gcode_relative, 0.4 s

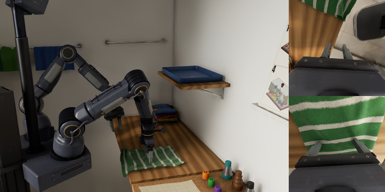R 456 -291 14, 0 0 -100, -55 -84 0, 108. L 440 -52 113, 11 -7 -99, -94 30 -13, 37. Base. Camera -508 -1202 729, 69 67 -27, 69 -72 -1

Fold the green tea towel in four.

T1 G91 G1 X-22.1 Y14.2 Z0.0
